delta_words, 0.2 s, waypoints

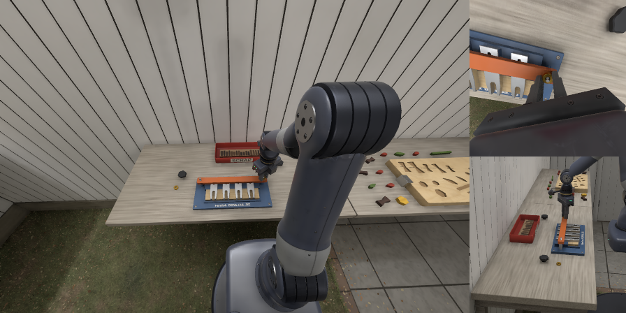R 133 599 409, 1 100 0, 85 -1 53, 20. Base. Camera 673, 0 75 66, 100 0 0

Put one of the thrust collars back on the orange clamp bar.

R down 1 near 1 tipaway 0 open 15 B500500500
